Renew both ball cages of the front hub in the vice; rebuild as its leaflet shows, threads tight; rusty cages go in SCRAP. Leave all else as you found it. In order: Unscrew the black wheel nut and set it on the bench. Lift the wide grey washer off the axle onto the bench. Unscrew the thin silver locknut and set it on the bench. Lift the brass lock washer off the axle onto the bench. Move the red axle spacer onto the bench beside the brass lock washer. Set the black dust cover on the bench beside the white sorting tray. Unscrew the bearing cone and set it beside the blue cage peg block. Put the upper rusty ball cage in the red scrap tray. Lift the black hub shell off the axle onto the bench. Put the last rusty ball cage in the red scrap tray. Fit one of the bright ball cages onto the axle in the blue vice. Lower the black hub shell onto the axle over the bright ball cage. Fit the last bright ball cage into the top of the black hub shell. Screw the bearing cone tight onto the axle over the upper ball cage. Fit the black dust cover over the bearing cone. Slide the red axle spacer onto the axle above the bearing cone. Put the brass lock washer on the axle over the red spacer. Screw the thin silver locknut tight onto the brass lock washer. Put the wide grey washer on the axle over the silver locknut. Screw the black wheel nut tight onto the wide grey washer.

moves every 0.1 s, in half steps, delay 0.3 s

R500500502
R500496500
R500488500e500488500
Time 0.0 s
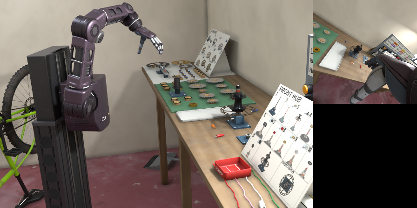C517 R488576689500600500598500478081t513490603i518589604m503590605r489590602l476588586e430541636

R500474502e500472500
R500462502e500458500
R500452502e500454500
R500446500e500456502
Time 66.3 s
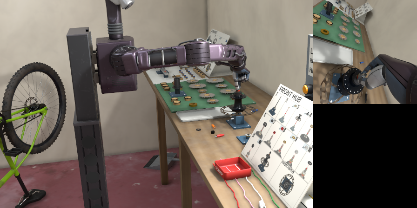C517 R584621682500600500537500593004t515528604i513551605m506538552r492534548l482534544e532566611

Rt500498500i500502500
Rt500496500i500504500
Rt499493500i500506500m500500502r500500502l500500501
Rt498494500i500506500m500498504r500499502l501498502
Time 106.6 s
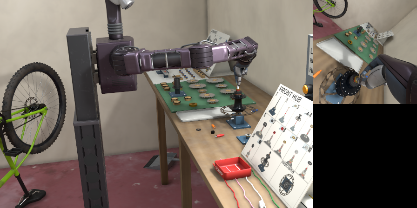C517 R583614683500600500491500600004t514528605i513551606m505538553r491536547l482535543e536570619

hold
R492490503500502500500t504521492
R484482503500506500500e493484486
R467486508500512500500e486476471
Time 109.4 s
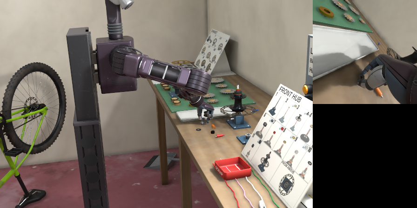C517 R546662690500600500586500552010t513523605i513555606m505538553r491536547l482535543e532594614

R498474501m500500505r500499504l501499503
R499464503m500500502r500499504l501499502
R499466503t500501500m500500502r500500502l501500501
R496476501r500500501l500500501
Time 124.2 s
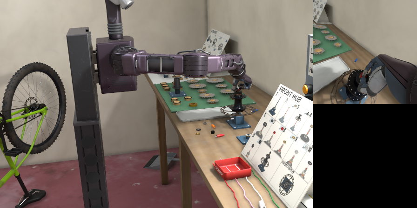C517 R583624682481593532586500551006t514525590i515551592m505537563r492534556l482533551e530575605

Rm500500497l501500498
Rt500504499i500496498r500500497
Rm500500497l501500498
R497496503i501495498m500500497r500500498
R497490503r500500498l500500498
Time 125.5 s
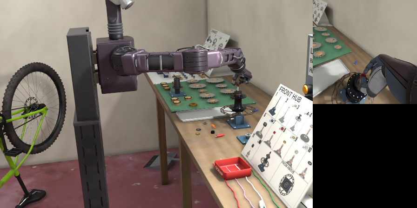C517 R583617683480593532586500551005t514526590i516549592m505537555r492533550l482534545e529571605

Ri500495497r499501499
R496496501
R490488497
R481482490
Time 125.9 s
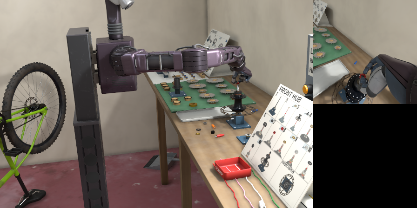C517 R583616683481593532586500551005t515525591i516548592m505538554r492534549l482535544e529571605

R460486472t500504498i501497498m500500501
R437496454m500499502r500500501l500500501
R413510435r500500502l500499501
R401520425t500503499m500500502l501499502e419512416
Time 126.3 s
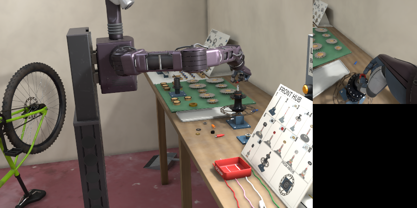C517 R582614682481593532586500551005t515525591i515548592m505538554r491535548l482535544e528570603

R396536422e406520414
R402550426t500504499i500496498l501500500e407528429
R411572434t501505498i501495497r500500499e409528441
R420590441t501506498m500500499
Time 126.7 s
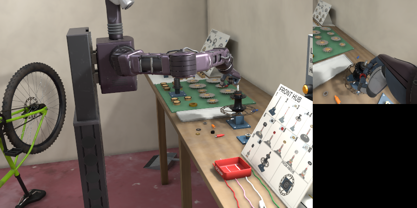C517 R566616669481593532586500551005t515525591i516549592m505537556r491535550l482534545e516571588

R438604456t501505498i501495498l500501499
R452616466t500504498i500496498
R467620478m500500501l500500501
R481610488r500500501
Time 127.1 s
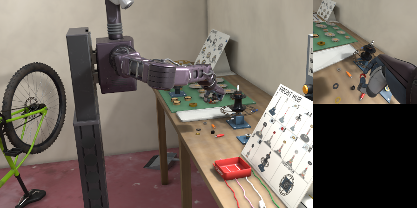C517 R548630655481593533586499551005t515525591i516548592m505537556r491535550l482534545e497577576

R492590494
R496568499t501505498
R498546501i501495498m500500499r500500499l500500499
R499528503i501496498
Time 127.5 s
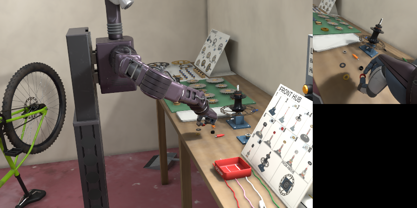C517 R541653649481593532586500551005t515525591i515548592m505537556r491535550l482534545e495583575

R501512502499500498500t500501499i500499499m500500499r500500499l501500500
R501502502499498498500t500499500i500501500m500500501r500500501l500500501
Rt499496500i499504500m500500501r500500501
Rt499494501i499506500
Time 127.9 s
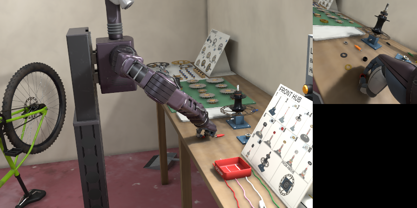C517 R540664649480593532586500551005t515525591i515548592m505537556r492535550l482534545e498587576

R499500503t499496500i499509500m500499502r500500502l501499502
Rm500499504r500500503
Rm500500505l501499502
R499492503t500501500i500501500l500499502
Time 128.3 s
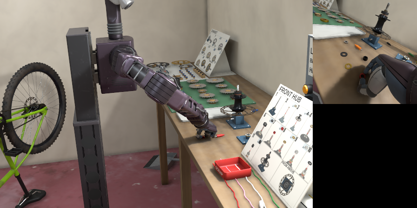C517 R540665649481593532586500552010t514522591i515552592m505537556r492535550l481534546e498587577

R499476503r500500502
R501450504t499491500i499509499m500500501
R504424505l500500501
R510402511r500499501
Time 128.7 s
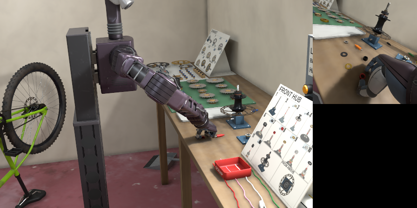C517 R540664649481593532586500552015t514520591i514558592m505537561r492535553l482533548e498587576

R519386519
R532384531e514468504
R546392541
R561404553
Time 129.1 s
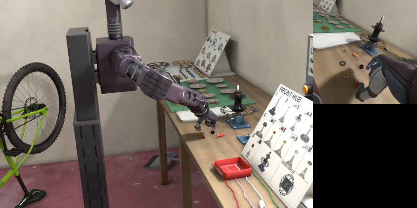C517 R541650650481593532586500552027t513512591i513567591m505537562r492534555l482532550e494582574

R574418561e575462545
R583434568500502500500e583466555
R590450574e585470567
R591466576e582476575
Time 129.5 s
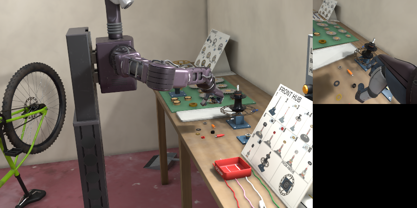C517 R550628657481593532586500552028t513511591i513567591m505537562r492534555l482532550e500576577

R587480573
R575490563
R560498551
R542512534
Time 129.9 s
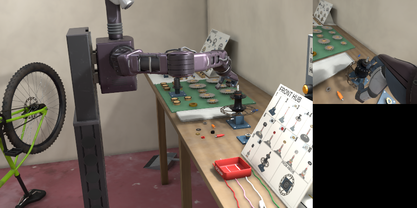C517 R569617671480593532586501551028t513511591i513567591m505537562r492534555l482532550e518569591

R524528519
R509542507
R501550502
R498546501
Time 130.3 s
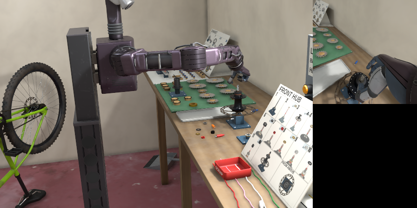C517 R582616682480593532586501551028t513511591i513567591m505537562r492534555l482532550e528569604

R498534501
R499518503
R496508501
hold
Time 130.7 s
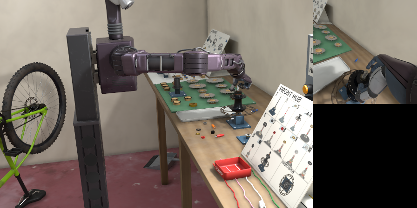C517 R583625683481593532586500551028t513511591i513567591m505537562r492534555l482532550e530574605

hold
hold
R499498503t500504500i500495500
Rt501505500
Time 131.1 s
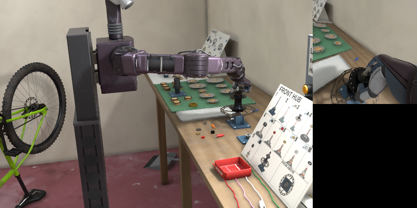C517 R583628683481593532586500551028t513511591i513567591m505537562r492534555l482532550e530575605

hold
Ri501495500
Rt500502500i501495500
hold
Rt500498500i500499500
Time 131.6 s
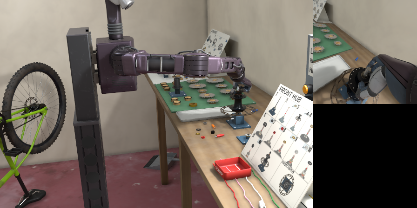C517 R583628683481593532586500551022t514515591i514563591m505537562r492534555l482532550e530575605

Rt500501499i500498499m500500499r500500499l501501499
Rt500503499i500497499m500500497r500500497l501500498
R498490501t500504499i501495499
R496480501t500504499m500500497l501500498
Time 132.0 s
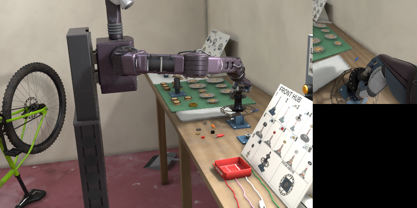C517 R583628683481593532586500551019t514516591i514559592m505537562r492534555l482532550e530575605

R497460503t500504499i501495499m500500497r500500498l501500498e497478497
R497448503r500500498e497470499
R499448503m500500497r500500498l500500498
R498462501r500500498
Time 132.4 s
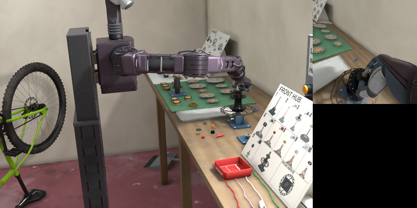C517 R583626683481593532586500551018t514517590i514558592m505537559r492533553l482533548e530574605

R498480501
hold
hold
Rm500501499r500501499l500501499
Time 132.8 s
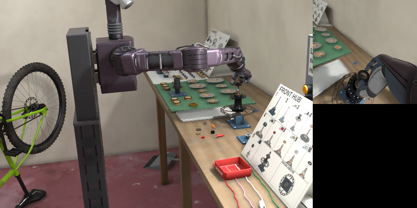C517 R583617683481593532586500551017t514518591i514559592m505537556r492533550l482533546e529569605

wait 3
Rr500501499l500501499
hold
hold
R489490504
R477482506
R450484507
R423496510
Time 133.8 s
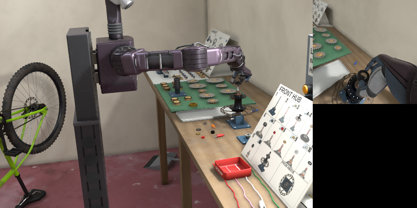C517 R583616683481593532586500551017t514518591i514559592m505538554r492535548l482535543e529569605

R395508514
R379520517e477498470
R375536519e483510476
R377552518e490526484
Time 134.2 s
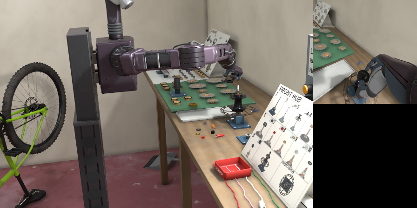C517 R571614684481593532586500551017t514518591i514559592m505538554r492535548l482535543e526567601

R392572517
R407588514
R426604513
R445614511
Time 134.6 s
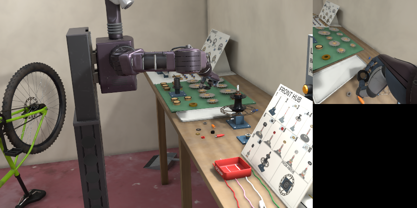C517 R547622688482593532586499551017t514518591i514559592m505538554r492535548l482535543e523569596

R460614508e498584511
R473606503
R484590502
R492568501
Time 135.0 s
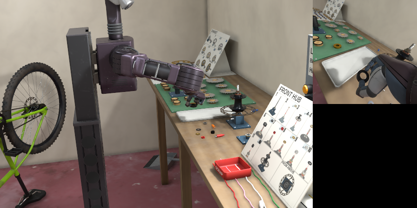C517 R533644690481593532586500551017t514519591i514559592m505538554r492535548l482535543e524586597

R498544501500500500500
R498528501t500502499
R501512502t500501500i500498500
R501504502500498500500t500499500i500501500
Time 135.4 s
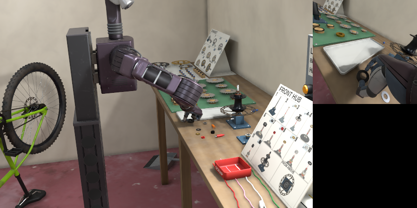C517 R530661690481593532586500551017t514519591i514559592m505538554r492535548l482535543e522599599

Rt500496500i500504500
Rt499494500i499506500
Rt499494500i499507500m500499504r500500503l500500501
Rm500500505l500498505
